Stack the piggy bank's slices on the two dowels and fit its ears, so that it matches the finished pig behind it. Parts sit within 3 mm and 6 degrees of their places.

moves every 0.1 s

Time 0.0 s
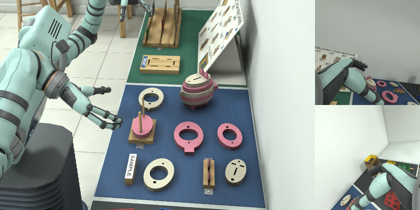C537 R474633423581545538531522408081t513490603i518589604m503590605e407645370 L481644564522544413403516484080t513510603i518411604m503411605e422693626

R499499500 L499498500
R498496500 L498496500
R497491500e499494500 L497492500e492490502
R496485500500500499500e496487500 L496486500500500499500e485481504
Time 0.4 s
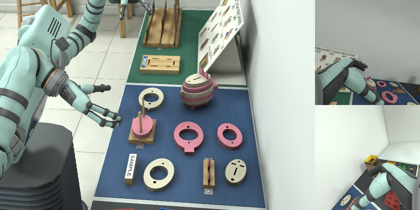C537 R474631423581545538531522408081t513490603i518589604m503590605e407644370 L481642564522544413403516484080t513510603i518411604m503411605e421691626

R495480500e494481500 L495480500e483475503
R495477499500500499500e493477500 L496477500500500499500e484471503
R497474499e493474501 L498474499e484466503
R499473500e495473502 L499473499e486464503
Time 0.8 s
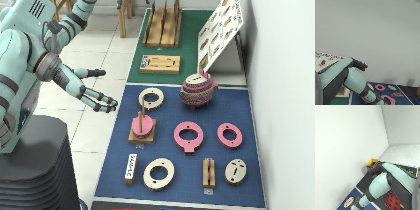C537 R472620423582544538531522408081t513490603i518589604m503590605e404634370 L479631564522544413403518484080t513510603i518411604m503411605e413678628

R500475500e495474502 L499474500e488467502
R500478500e494475502 L499477500e489470501
R499479499e493476501 L499479500e489472501
R499478499e494476501 L499478500e489471501
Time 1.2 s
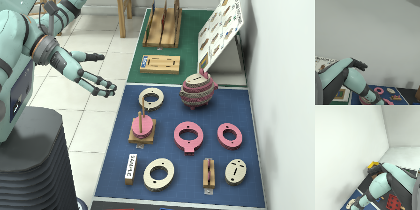C537 R473610423581544538531522408081t513490603i518589604m503590605e401622371 L479621564522544413403518484080t513510603i518411604m503411605e408664629

R499476500e495475502 L499476500e490469501
R499478500e495476502 L499479500e491471501
R499481499e495478501 L500481499e491474501
R500479499e495477501 L500478499e492470501
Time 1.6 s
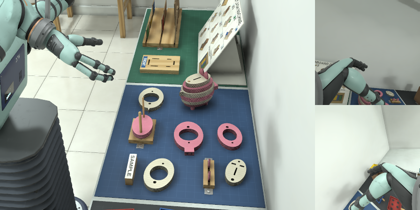C537 R473602423581544538531522408081t513490603i518589604m503590605e398612372 L479613564522544413403518484080t513510603i518411604m503411605e404651629

R500478500e496476502 L499477500e492469501
R499479499e497478502 L499478500e492471501
R499479499e496478501 L499479499e493472501
R500479500e497477502 L500479499e493471501
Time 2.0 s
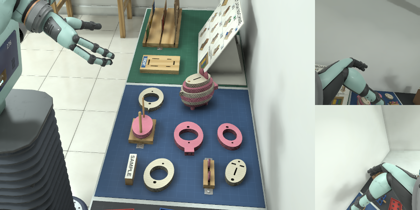C537 R473592423581544538531522408081t513490603i518589604m503590605e396601372 L480602564522544413403518484080t513510603i518411604m503411605e400638629

R500479500e497478502 L500479500e493470501
R500481499e497480502 L499481500e494474500
R500482499e498481501 L499481500e495474500
R500480499500500501500e498479502 L500480500e494471500
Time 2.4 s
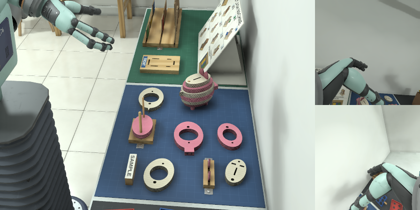C537 R474584423581544538531522408081t513490603i518589604m503590605e394592373 L480594564522544413403518484080t513510603i518411604m503411605e397626630

R500482499e499480502 L500481499500500501500e495472500
R499486499e498482500 L500485499e495476500
R500490499e498487500 L500490499e495482500
L500496500
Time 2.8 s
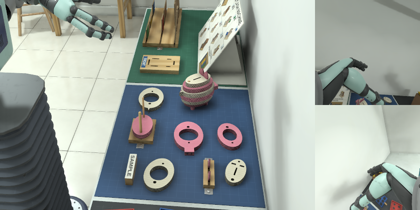C537 R474579423581545538531522408081t513490603i518589604m503590605e393584373 L481589564522544413403517484080t513510603i518411604m503411605e395615630

R500499500
hold
hold
hold
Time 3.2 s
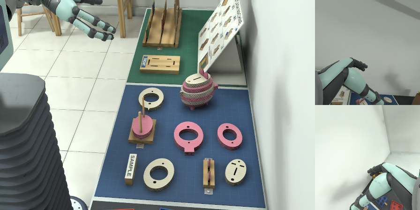C537 R475579423581545538531522408081t513490603i518589604m503590605e394584374 L481590564522544413403516484080t513510603i518411604m503411605e395615630

hold
B506502500
B519506500
L503500500 B534510500
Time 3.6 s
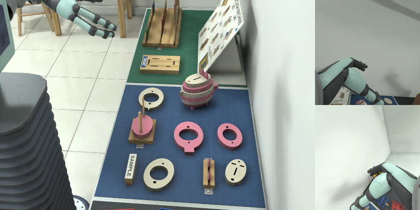C537 R477578424581544538531522408081t513490603i518589604m503590605e397584374 L483588565522544413403518484080t513510603i518411604m503411605e399615631

B545513500
B551515500
B551515500
B545514499
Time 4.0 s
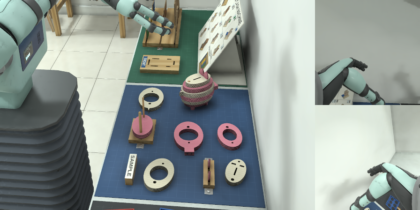C537 R505580429581546538531522408081t513490603i518589604m503590605e419584379 L511591570521544413403516484080t513510603i518411604m503411605e420615635

B534510499
B519506500
hold
hold
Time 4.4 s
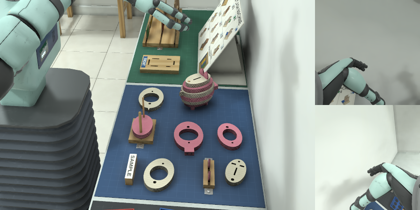C537 R510579431581545538531522407081t513490603i518589604m503590605e428584380 L516589571522544413403517484080t513510603i518411604m503411605e430616637

hold
hold
hold
hold
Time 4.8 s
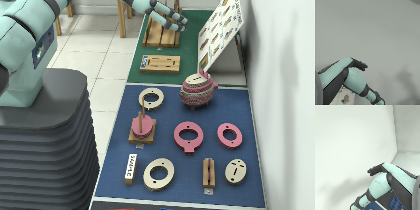C537 R509579430581545538531522408081t513490603i518589604m503590605e429584381 L516589571522544413403517484080t513510603i518411604m503411605e430615637

hold
hold
hold
hold
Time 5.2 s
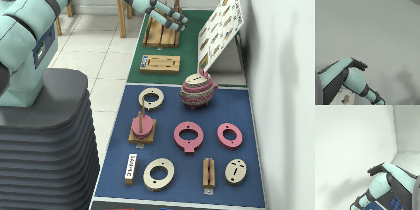C537 R509579431581545538531522407081t513490603i518589604m503590605e428584381 L516589571522544413403517484080t513510603i518411604m503411605e430615637

hold
Ri498500500m500490501
Ri497500500m500463490
Ri496500500m501451469
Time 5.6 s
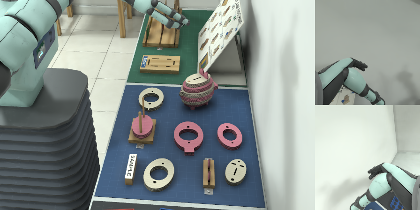C537 R510579430581545538531522408075t513490603i516589604m503564601e429584381 L517590571522544413403516484080t513510603i518411604m503411605e430615637

Ri497500500m502463462
Rm501483471
Ri499500500
Rm500498494
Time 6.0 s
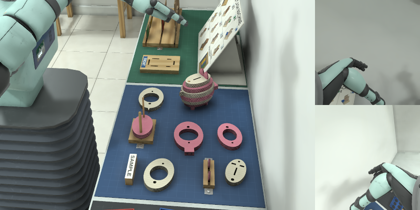C537 R509579430581545538531522407061t513490603i513589604m505537566e428584381 L516589571522544413403517484080t513510603i518411604m503411605e430615637

Rm500500496
R499499500
R499502502501499501500
R499507507502496503500
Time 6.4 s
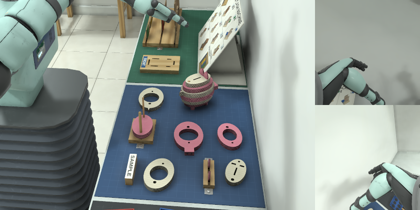C537 R510580431580546539532523408061t513489603i513589604m505537563e429584381 L516589571522544413403517484080t513510603i518411604m503411605e430615637

R500513513504493505500e502502500
R500519518507491507500e502502500
R499524524510489509500e504504500
R496528530513487511500e504504500
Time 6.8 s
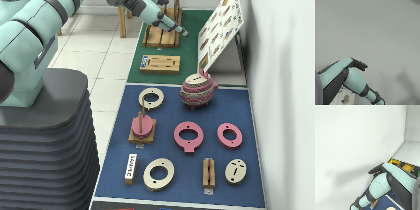C537 R510590442567548556541539417061t513489603i513589604m505537563e430586381 L516589571522544413403517484080t513510603i518411604m503411605e430615637

R492531535517486514500e505505500
R488532539521486516500e505507499
R484530544526486518500e506508499
R479526546531487521500e506510499
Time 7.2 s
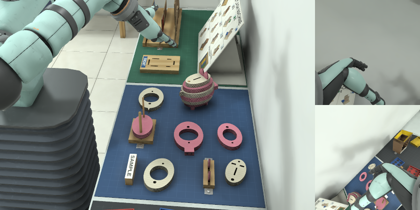C537 R503604461542538583541573446061t513489603i513589604m505537563e432588381 L516589571522544413403517484080t513510603i518411604m503411605e430615637

R476519546535490524500e506510499
R476511544539494527500e507512499
R480503539541499530500e506510499
R486496533543504533500e506511499
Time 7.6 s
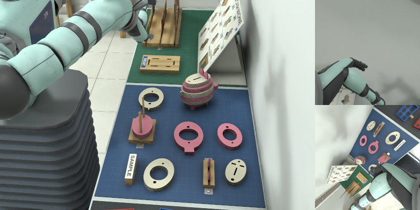C537 R494607480530497595504600501061t513489603i513589604m505537563e435592380 L516589571522544413403517484080t513510603i518411604m503411605e430615637

R495492525543510536500e507514499
R505492515542515538500e506514499
R516497505540520540500e505515498
R525506495536524543500e506517499
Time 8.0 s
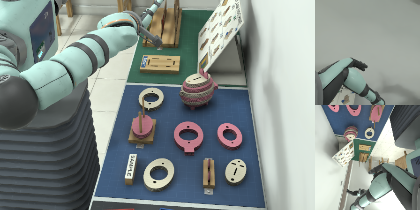C537 R498604485558471576464575556061t513489603i513589604m505537563e438598380 L516589571522544413403517484080t513510603i518411604m503411605e430615637

R529517487532527544500e504516498
R529529481528529544500e504514498
R525541477523529543500e503514499
R519551475517529542500e503512499
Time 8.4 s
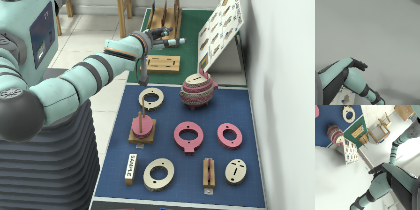C537 R512617477594500534467515593061t513489603i513589604m505537563e439604379 L516589571522544413403517484080t513510603i518411604m503411605e430615637

R510557475513528541500e504512501
R500559475509526539500e503511501
R492557477506523536500e502508500
R486551480503520532500e502508500
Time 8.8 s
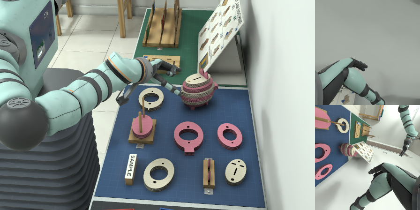C537 R513648464582558498509491599061t513489603i513589604m505537563e440609379 L516590571522544413403517484080t513510603i518411604m503411605e430615637

R482544483501517528500e501508499
R481536486500514523500e501506500
R482528489499510519500e501504500
R485519492499507514500
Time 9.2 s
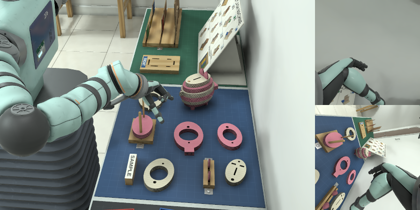C537 R505665457556581484530498595061t513489603i513589604m505537563e440612379 L516589571522544413403517484080t513510603i518411604m503411605e430615637

R490512495499505509500
R495504498
hold
hold
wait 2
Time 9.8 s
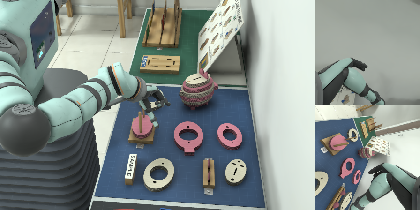C537 R503667457551584482533500594061t513489603i513589604m505537563e440612379 L516589571522544413403517484080t513510603i518411604m503411605e430615637

hold
R498497499
hold
hold
R499500500
